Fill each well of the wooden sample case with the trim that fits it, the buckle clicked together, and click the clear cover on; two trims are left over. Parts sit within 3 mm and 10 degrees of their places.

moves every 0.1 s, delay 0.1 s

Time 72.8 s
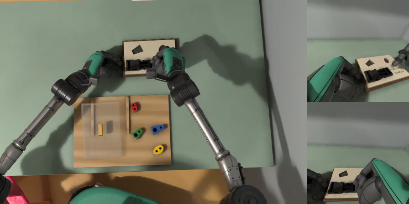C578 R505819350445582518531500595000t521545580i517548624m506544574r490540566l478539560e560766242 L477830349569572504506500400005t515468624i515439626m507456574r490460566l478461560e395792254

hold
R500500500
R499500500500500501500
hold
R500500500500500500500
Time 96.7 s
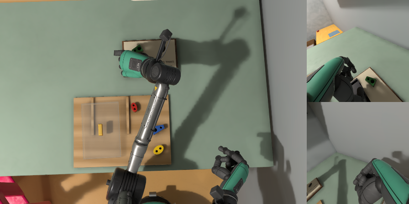C578 R552800281464559572590501544000t521544580i517548624m506544574r490540566l478539560e584788160 L490819354509593537597500476025t516481607i516425608m507457574r490460566l479461560e483801251

L498500490501521500500
L498500490500521499500
L498500489500520499500e474503481
L498500489501520499500
L498500490501520499500
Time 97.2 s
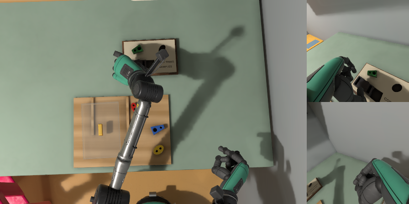C578 R552800281464559572590501544000t521544580i517548624m506544574r490540566l478539560e583788160 L490819348522592532583500444025t516481607i516425608m507457574r490460566l479461560e471803241

L498500490501520499500
L498499490501520499500
L498500490500520499500
L497500490500520499500
L497500491500521498500
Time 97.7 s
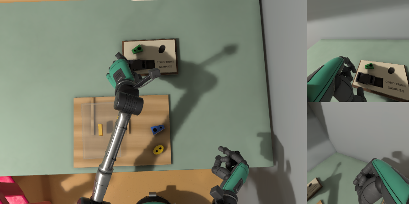C578 R552800281464559572590501544000t521544580i517548624m506544574r490540566l478539560e583788160 L489819343533591524558500418025t516481607i516425608m507457574r490460566l479461560e461802233

L498500490500521498500
L498499490500520499500e475490493
L498499490501520499500
L498499491501520498500
L499500491500520498500
